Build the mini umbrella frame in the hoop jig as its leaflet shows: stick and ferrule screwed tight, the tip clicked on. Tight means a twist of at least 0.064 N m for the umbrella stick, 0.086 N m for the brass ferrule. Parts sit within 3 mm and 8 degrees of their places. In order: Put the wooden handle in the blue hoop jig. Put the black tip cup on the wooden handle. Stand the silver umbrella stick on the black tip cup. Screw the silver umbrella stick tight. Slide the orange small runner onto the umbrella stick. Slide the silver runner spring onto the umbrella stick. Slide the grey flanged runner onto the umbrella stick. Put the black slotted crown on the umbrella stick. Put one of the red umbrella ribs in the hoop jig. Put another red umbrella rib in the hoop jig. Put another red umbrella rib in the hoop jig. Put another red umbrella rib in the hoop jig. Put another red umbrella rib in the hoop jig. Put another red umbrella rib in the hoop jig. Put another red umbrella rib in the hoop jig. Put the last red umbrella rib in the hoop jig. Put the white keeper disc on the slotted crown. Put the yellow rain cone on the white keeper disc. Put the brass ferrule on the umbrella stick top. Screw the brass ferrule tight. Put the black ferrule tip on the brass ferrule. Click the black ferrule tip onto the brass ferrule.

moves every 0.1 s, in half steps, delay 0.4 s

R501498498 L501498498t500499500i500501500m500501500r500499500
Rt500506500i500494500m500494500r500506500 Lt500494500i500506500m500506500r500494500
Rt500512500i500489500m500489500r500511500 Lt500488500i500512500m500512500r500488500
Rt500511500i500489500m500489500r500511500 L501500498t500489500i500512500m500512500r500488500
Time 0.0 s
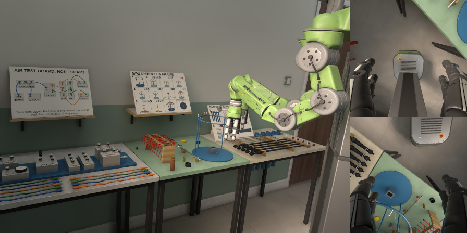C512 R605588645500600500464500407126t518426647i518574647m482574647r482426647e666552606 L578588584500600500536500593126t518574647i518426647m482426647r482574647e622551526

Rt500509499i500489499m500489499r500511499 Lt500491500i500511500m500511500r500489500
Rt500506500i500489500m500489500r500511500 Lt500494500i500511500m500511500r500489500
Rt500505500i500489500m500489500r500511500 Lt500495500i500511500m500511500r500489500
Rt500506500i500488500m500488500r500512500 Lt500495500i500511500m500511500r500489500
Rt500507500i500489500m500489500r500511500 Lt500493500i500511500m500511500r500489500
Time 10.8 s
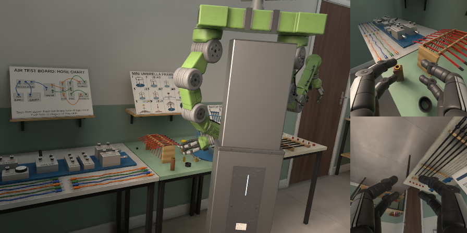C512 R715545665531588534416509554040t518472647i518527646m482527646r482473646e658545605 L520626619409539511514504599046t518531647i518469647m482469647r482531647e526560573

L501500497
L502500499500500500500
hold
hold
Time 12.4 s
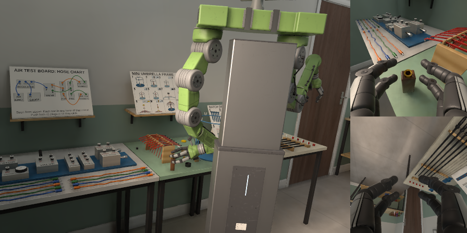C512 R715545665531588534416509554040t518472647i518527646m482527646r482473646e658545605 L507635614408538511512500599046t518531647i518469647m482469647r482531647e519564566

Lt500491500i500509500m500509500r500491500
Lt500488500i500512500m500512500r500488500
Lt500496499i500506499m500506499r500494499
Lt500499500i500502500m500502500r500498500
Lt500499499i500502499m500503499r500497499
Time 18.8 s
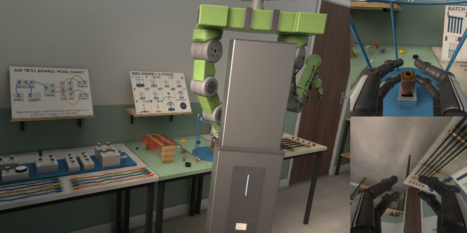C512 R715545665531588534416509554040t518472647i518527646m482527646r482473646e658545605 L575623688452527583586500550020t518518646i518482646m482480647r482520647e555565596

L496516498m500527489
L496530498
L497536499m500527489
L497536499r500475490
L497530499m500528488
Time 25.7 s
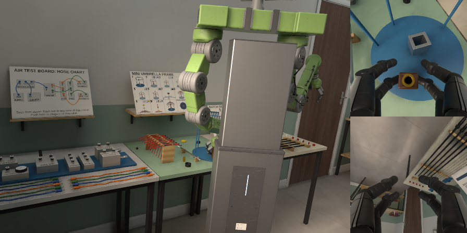C512 R715545665531588534416509554040t518472647i518527646m482527646r482473646e658545605 L572641668489578562599500517045t518531647i518469647m482478644r482522644e531563576

L499476487545502506500m500493501r500506501
L499478487551502507500
L500484488545502506500
L502488492535500505500
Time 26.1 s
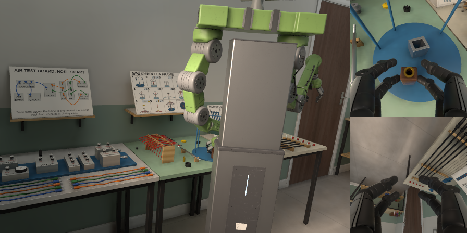C512 R715545665531588534416509554040t518472647i518527646m482527646r482473646e658545605 L572639667487570570598501517045t518531647i518469647m482475646r482525646e529564575

L501494495521500504500r500501500
L501496497
hold
L497498499502500499500
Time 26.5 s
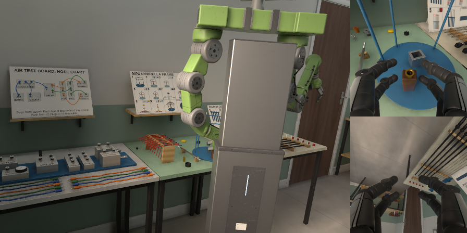C512 R715545665531588534416509554040t518472647i518527646m482527646r482473646e658545605 L572634666486543589599500516046t518531647i518469647m482470647r482530647e526566575

hold
hold
hold
L501500497
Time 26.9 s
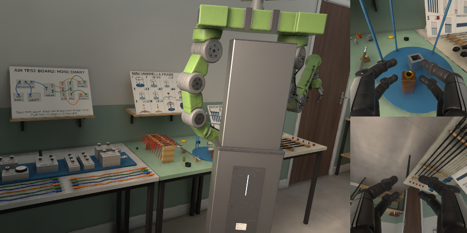C512 R715545665531588534416509554040t518472647i518527646m482527646r482473646e658545605 L573633666485538591599500516046t518531647i518469647m482469647r482531647e527567576

L502502496498498501500t500497500i500503500m500503500r500497500
Lt500492500i500508500m500508500r500492500
Lt500488500i500512500m500512500r500488500
Lt500498499i500504499m500504499r500496499
Lt500493498i500511497m500511497r500489497
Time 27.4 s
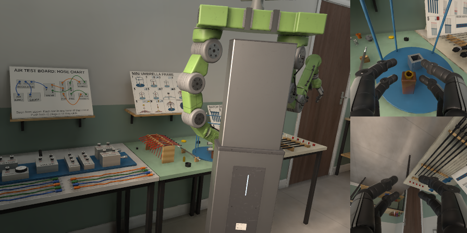C512 R715545665531588534416509554040t518472647i518527646m482527646r482473646e658545605 L573633666485537592599500516045t518531647i518469647m482470647r482531647e527567576

Lt500497500i500503500m500501500r500499500
Lt500495500i500505499m500506499r500494499
Lt500493498i500509497m500513496r500487496
Lt500490496i500516494m500520493r500480493
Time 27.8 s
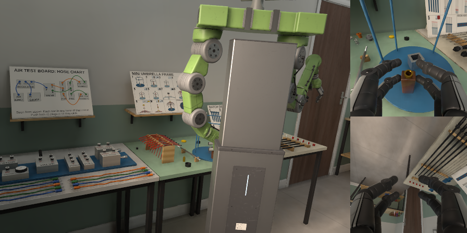C512 R715545665531588534416509554040t518472647i518527646m482527646r482473646e658545605 L573633665484538591599500517028t518523646i518478646m482478646r482522646e527567576

Lm500520493
Li500508497m500519493
Lt500508504i500487506m500502501r500498501
Li500486506r500497501
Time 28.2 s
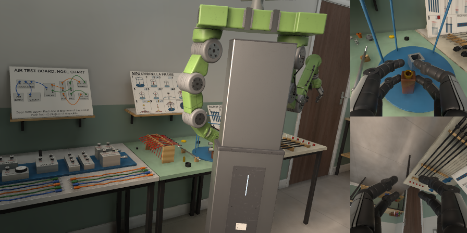C512 R715545665531588534416509554040t518472647i518527646m482527646r482473646e658545605 L573633665484538591599500517012t518515645i518487644m482479646r482521646e527567576

Lm500503501
Lm500505499
Lm500506499r500495499
Lm500506498r500494498
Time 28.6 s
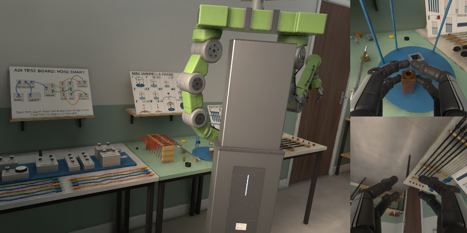C512 R715545665531588534416509554040t518472647i518527646m482527646r482473646e658545605 L573633665484538591599500517001t518511643i518494642m482479646r482521646e527567576

Lm500507498
Lr500493498
Lm500508498r500493498
Lr500492498
L497498499m500509497
L497494502r500491498
L495488507502498503500
L487482526507490512500m500510497r500490497
L478480550513484522500r500489497
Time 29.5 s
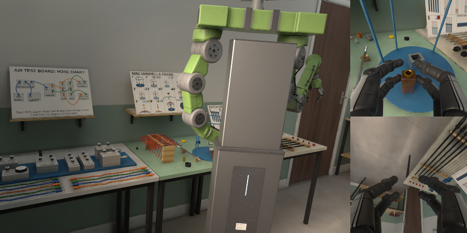C512 R715545665531588534416509554040t518472647i518527646m482527646r482473646e658545605 L573633665484538591599500517019t518518646i518482646m482479648r482521647e527567576

L465482571514478529500r500489496
L462480582513474530500m500511496r500488496
L475468575507472517500
L494456561501472497500m500512496r500488496
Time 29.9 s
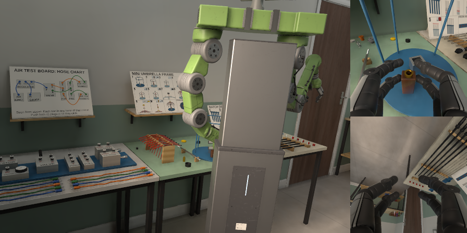C512 R715545665532588534416509554040t518472647i518527646m482527646r482473646e658545605 L571631668480535591598504520020t518518646i518482646m482479647r482521648e529567577

L524456537497474479500r500487496
L548464514493480469500
L551480500493488469500m500513495r500486495
L540492497494496478500
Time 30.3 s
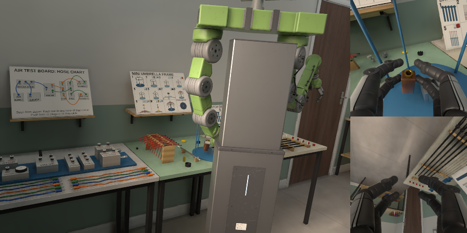C512 R715545665531588534416509554040t518472647i518527646m482527646r482473646e658545605 L565626684459522589591518537020t518518646i518482646m482479647r482521647e543567587

L522500499496500489500m500514495
L506500499r500485495
Lm500515495
Lr500485494
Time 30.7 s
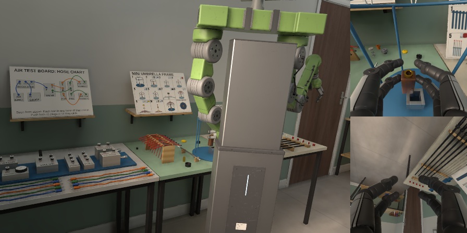C512 R715545665531588534416509554040t518472647i518527646m482527646r482473646e658545605 L572620689452534581587504549020t518518646i518482646m482479647r482521647e549565593

Lr500484494
Lm500516495
L499500498
L499504498m500517495r500484494
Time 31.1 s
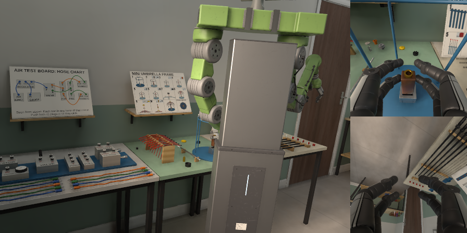C512 R715545665531588534416509554040t518472647i518527646m482527646r482473646e658545605 L575620689454538580587501550020t518518646i518482646m482479647r482520647e550564593

L499508498r500483494
L499512498m500518494
L499512498
L499512498
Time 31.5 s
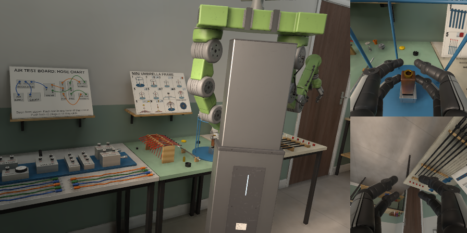C512 R715545665531588534416509554040t518472647i518527646m482527646r482473646e658545605 L575620689454538580587501549020t518518646i518482646m482479647r482520647e550564593

L497510499m500519493r500482493
L497508499
L499504498m500520493r500481493
hold
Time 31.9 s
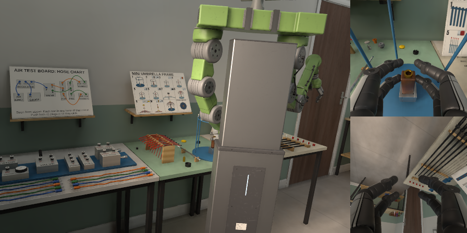C512 R715545665531588534416509554040t518472647i518527646m482527646r482473646e658545605 L575622689454538580587501549020t518518646i518482646m482479647r482520647e551565594

hold
Lm500521492
Lr500480493
L497502499
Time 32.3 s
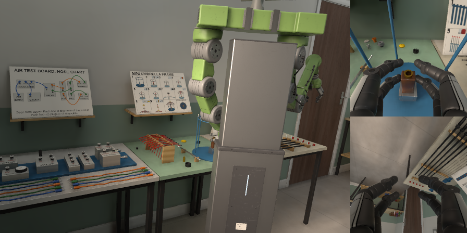C512 R715545665531588534416509554040t518472647i518527646m482527646r482473646e658545605 L575625689454538580587501550020t518518646i518482646m482479647r482520647e552565595

L497508499m500522492
L499518498r500479492
L498528497m500522491
L499530498m500522491
L499528498m500523491r500478492
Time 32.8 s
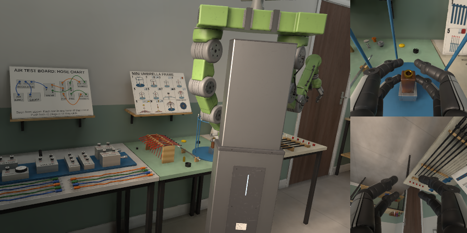C512 R715545665531588534416509554040t518472647i518527646m482527646r482473646e658545605 L575625689454538580587501549020t518518646i518482646m482480647r482520647e552565595

L499520498
L498512497r500477491
L499506498
Lm500524490
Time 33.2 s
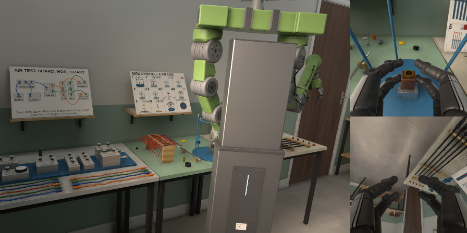C512 R715545665531588534416509554040t518472647i518527646m482527646r482473646e658545605 L575631689454537580587501550020t518518646i518482646m482480647r482520647e554565597

hold
Lr500476491
Lm500525490
Lt500506500i500494500m500519491r500482492
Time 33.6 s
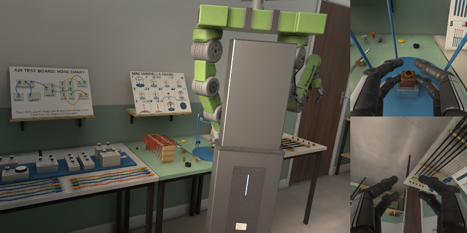C512 R715545665531588534416509554040t518472647i518527646m482527646r482473646e658545605 L575633689454537580587501549020t518518646i518482646m482480647r482520647e556564598

Lt500512500i500488500m500513492r500488493
Lm500511493r500490493
Li500493500m500509494r500492494
Lm500508495r500493496
Lm500506496r500495497
L500496496m500505498r500496498
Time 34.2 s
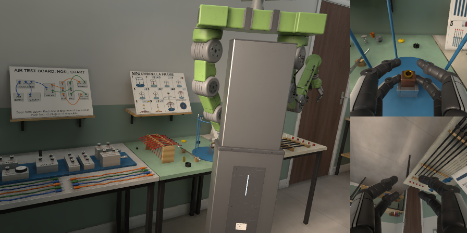C512 R715545665531588534416509554040t518472647i518527646m482527646r482473646e658545605 L575633689454538580587501549035t518526647i518475647m482479646r482520646e556564598

Lm500503499r500497499
L502496492m500502500r500499500
L505494485m500500501r500500501
L506490475m500499501r500501501
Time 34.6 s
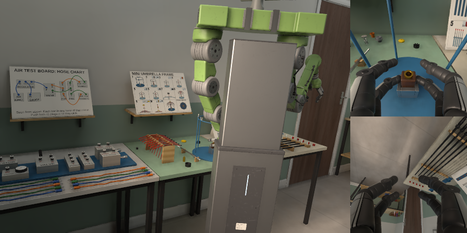C512 R715545665531588534416509554040t518472647i518527646m482527646r482473646e658545605 L575634689454538580587501549043t518530646i518471647m482479643r482521644e556564598

L507486464501496497500m500497501r500502501
L494490450501486497500t500505500i500495500m500491502r500509501
L472496437499474498500m500489502r500511502
L450502430496464498500m500490501
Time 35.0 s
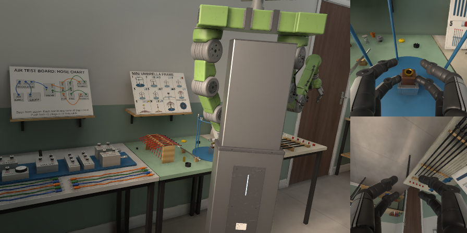C512 R715545665531588534416509554040t518472647i518527646m482527646r482473646e658545605 L576633687454538580587501549043t518530646i518471647m482478644r482523645e556565597

L433508426498456497500
L428510424498450497500m500497500r500502500
L425512423498448497500
L426510425500446496500
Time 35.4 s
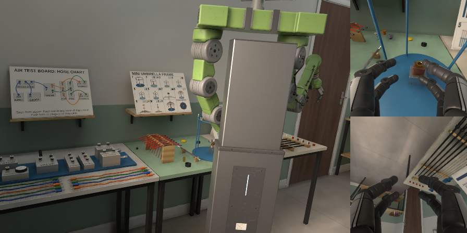C512 R715545665531588534416509554040t518472647i518527646m482527646r482473646e658545605 L573631676445539574580500560051t518534646i518467647m482470646r482531646e554565593

L423512424501446497500
L423512424499448498500
L422512423498450497500
L425512423498452497500
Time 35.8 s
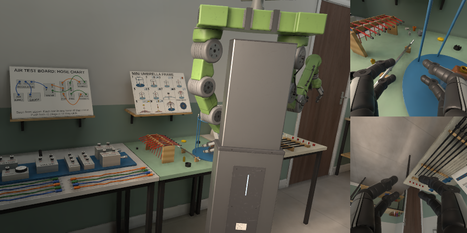C512 R715545665531588534416509554040t518472647i518527646m482527646r482473646e658545605 L558634659425542551555498583053t518535646i518466647m482466646r482534647e551565591

L427514427498458497500
L436514438496466498500
L452510454496476498500
L472504472499486498500
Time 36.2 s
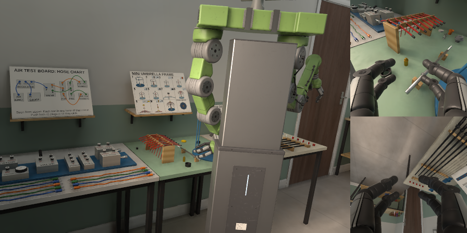C512 R715545665531588534416509554040t518472647i518527646m482527646r482473646e658545605 L544636645414545525527498596053t518535646i518466647m482466646r482534647e547566590

L487502486500494500500
hold
hold
hold
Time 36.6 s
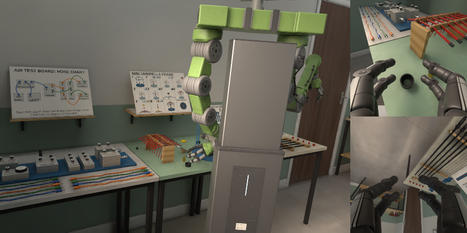C512 R715545665531588534416509554040t518472647i518527646m482527646r482473646e658545605 L530639631412547501501500600053t518535646i518466647m482466646r482534647e540566586

L498508501
L497520502
L497530502
L497534502
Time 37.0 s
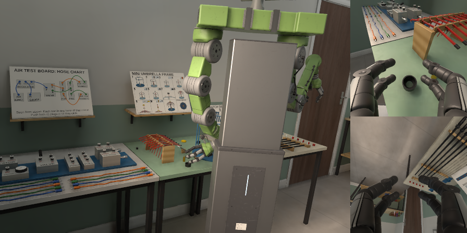C512 R715545665531588534416509554040t518472647i518527646m482527646r482473646e658545605 L530639630412547500500500600053t518535646i518466647m482466646r482534647e540566585

L498528501
L500518500
L499508498
hold
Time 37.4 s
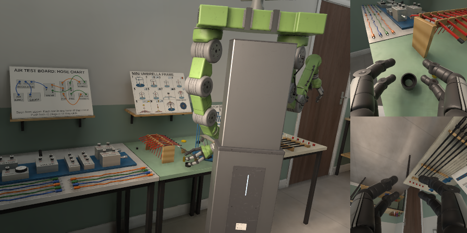C512 R715545665531588534416509554040t518472647i518527646m482527646r482473646e658545605 L529644631412547500500500600053t518535646i518466647m482466646r482534647e541567587

hold
Lt500497500i500503500m500503500r500497500
Lt500492500i500508500m500508500r500492500
Lt500488500i500512500m500512500r500488500
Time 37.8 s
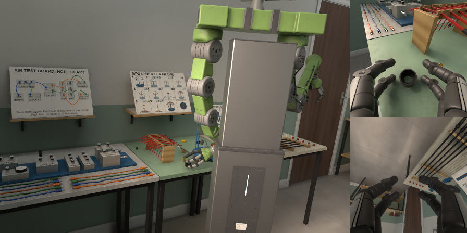C512 R715545665531588534416509554040t518472647i518527646m482527646r482473646e658545605 L529647631412547500500500600053t518535646i518466647m482466646r482534647e543568589

Lt500498500i500503500m500503500r500497500
Lt500494499i500510498m500509498r500490498
Lt500497500i500503500m500503500r500496500
Lt500496499i500505499m500505499r500495499
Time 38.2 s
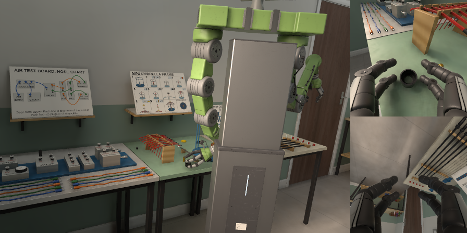C512 R715545665531588534416509554040t518472647i518527646m482527646r482473646e658545605 L529647631412547500500500600043t518530647i518470647m482470646r482530647e543568589

Lt500494498i500509497m500511497r500489497
Lt500489496i500516494m500519494r500481493
Li500515494r500481493
Li500509497
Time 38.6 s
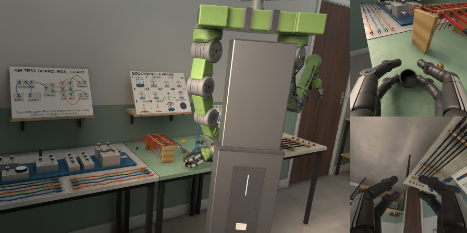C512 R715545665531588534416509554040t518472647i518527646m482527646r482473646e658545605 L529647631412547500500500600028t518523646i518478646m482475646r482524647e543568589

Lt500508504i500487506m500502501r500499501
hold
hold
Lm500504500
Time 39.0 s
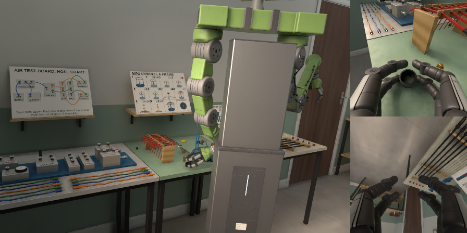C512 R715545665531588534416509554040t518472647i518527646m482527646r482473646e658545605 L529647631412547500500500600004t518513643i518493640m482476646r482522646e543568589

Li500498500m500505499
Lr500496500
Lm500505499
Lm500506499r500495499
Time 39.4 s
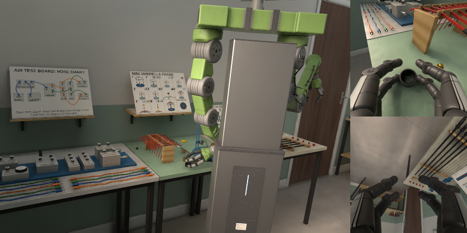C512 R715545665531588534416509554040t518472647i518527646m482527646r482473646e658545605 L529647631412547500500500600026t518521647i518479647m482475647r482524647e543568589

hold
Lm500506498r500494498
L497498499m500507498
L497490499r500494498
L500480500498502501500m500507498r500493498
